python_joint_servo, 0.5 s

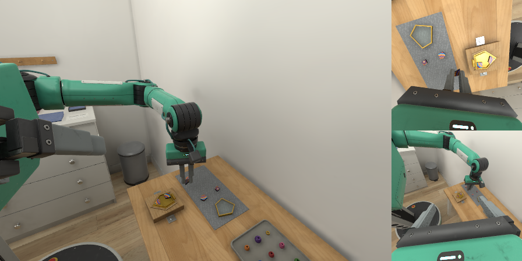R joints 35 62 14 138 -61 86 -21, 361 -249 336, 29 76 -58, 95 -15 27, 110. L joints 82 15 -84 93 -98 94 -20, 563 -22 70, 1 0 -100, -99 13 -1, 12. Torso joints 543. Camera 484 -444 453, 22 87 -45, 97 -25 0
right.servo_j([0.611, 1.088, 0.247, 2.403, -1.057, 1.504, -0.375])
right.gripper.move(0.110)
left.servo_j([1.438, 0.264, -1.465, 1.627, -1.706, 1.644, -0.349])
left.gripper.move(0.012)
torso.move(0.543)

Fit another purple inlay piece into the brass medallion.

right.servo_j([0.612, 1.088, 0.246, 2.403, -1.058, 1.504, -0.375])
left.servo_j([1.468, 0.210, -1.489, 1.749, -1.665, 1.646, -1.024])
left.gripper.move(0.009)
